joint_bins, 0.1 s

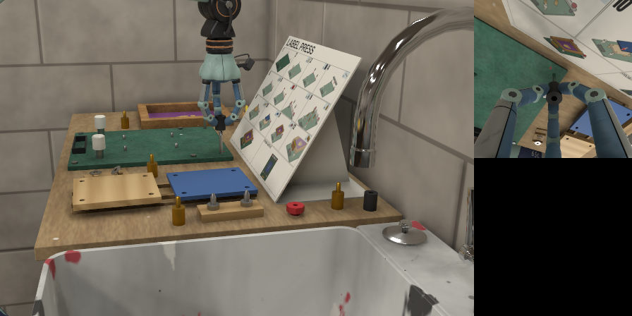R joints -26 35 82 -4 55 105, 506 249 94, 0 1 -100, 21 -98 -1, 18, tips 0 -15 146, 16 9 146, -15 9 146. Torso joints 268. Base. Camera 543 -974 391, 0 95 -30, 100 0 1

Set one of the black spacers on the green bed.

128 128 129 128 127 128 5 128 128 128 128 128 128 128 128 128 128 128 128 128
